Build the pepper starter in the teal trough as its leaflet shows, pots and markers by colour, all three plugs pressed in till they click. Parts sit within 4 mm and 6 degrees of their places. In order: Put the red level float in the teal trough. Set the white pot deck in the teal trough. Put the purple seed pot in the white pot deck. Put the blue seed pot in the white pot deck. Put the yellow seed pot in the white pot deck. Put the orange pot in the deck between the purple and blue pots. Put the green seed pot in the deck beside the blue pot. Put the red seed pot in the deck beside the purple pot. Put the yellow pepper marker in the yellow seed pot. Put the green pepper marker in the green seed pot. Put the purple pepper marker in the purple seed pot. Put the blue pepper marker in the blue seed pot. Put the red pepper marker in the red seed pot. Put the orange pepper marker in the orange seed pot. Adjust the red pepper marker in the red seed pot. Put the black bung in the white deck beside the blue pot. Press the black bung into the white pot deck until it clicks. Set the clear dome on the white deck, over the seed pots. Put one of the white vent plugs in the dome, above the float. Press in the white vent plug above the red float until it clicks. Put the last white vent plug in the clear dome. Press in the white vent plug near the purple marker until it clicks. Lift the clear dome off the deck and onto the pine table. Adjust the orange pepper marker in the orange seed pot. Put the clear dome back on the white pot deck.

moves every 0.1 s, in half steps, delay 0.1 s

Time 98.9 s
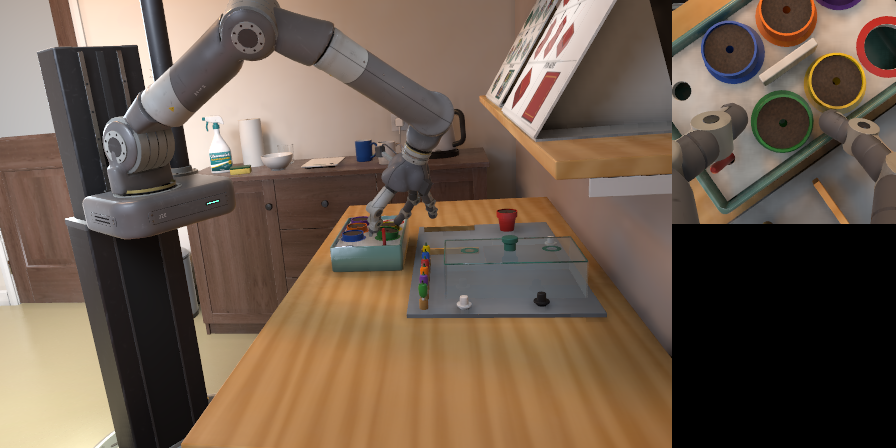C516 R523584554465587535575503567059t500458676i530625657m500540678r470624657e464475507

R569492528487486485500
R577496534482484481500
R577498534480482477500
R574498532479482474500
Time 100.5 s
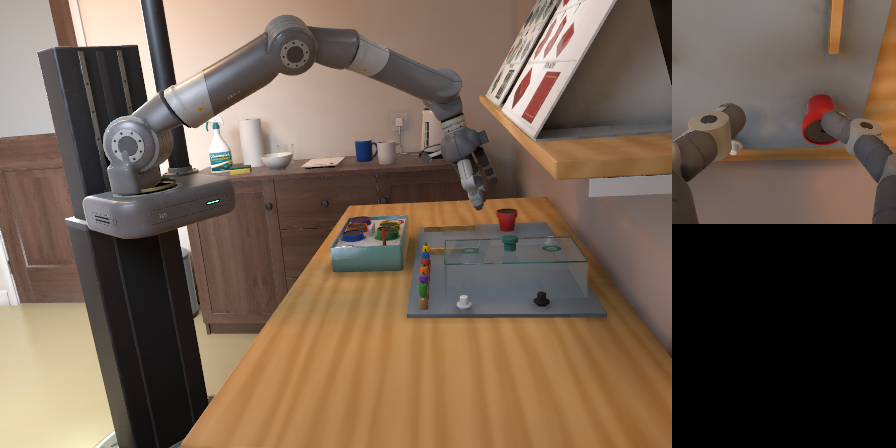C516 R583581577530594487532503595061t500457676i530625657m500541678r470624657e477484547

R567510524493486477500
R547518518495492484500
R526520509500494490500
R512512501
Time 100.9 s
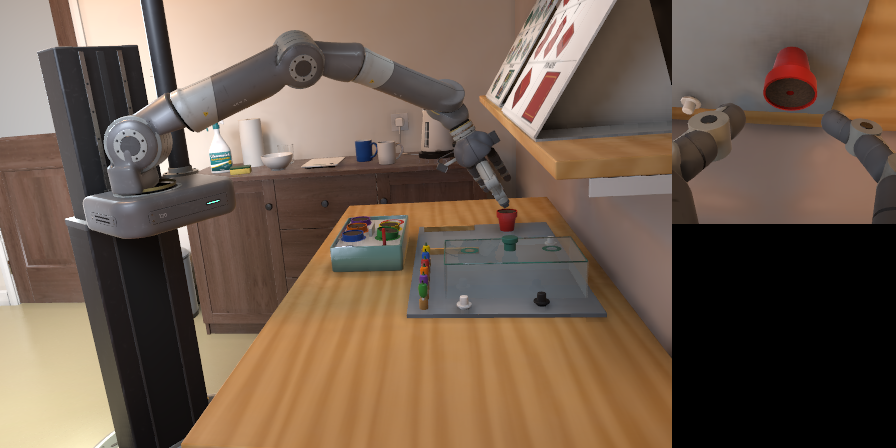C516 R597584583546588486522503597061t500457676i530625657m500541678r470624657e480492553

R503504500500500497500
R500500500
hold
hold
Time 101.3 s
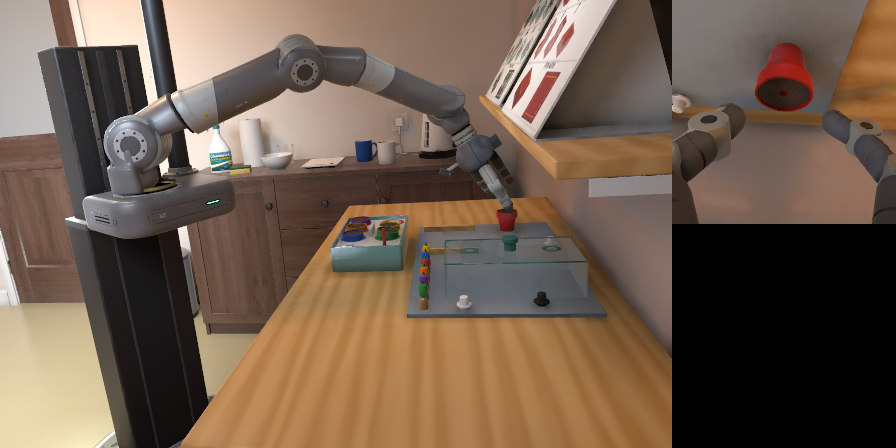C516 R598585583548587487522503598061t500457676i530625657m500541678r470624657e480493553

R498506499
R498514499
R498522499
R500526500t500501500m500499500
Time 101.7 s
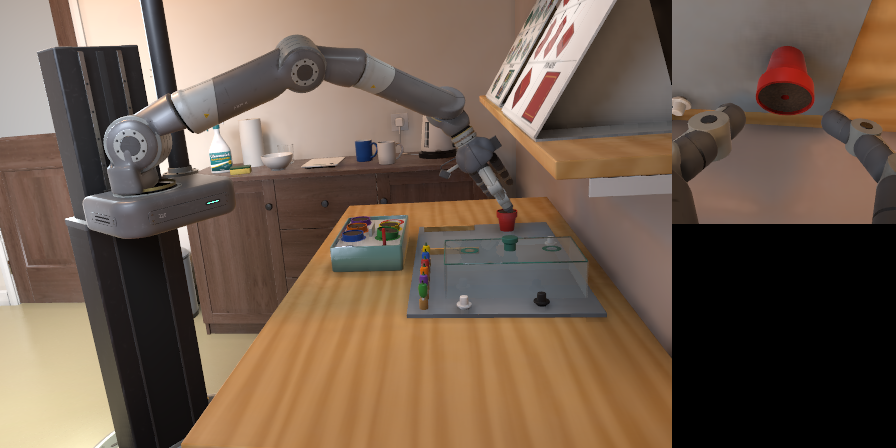C516 R598587582548587487522503598061t500457676i530625657m500541678r470624657e480493553

R500524500t500504499i500497503m500494499r500497503
R500518500t500501500i500500499m500499500r500501500
Rt500504499i500498502m500495499r500498502
Rt500500501i500501499m500501500r500501499
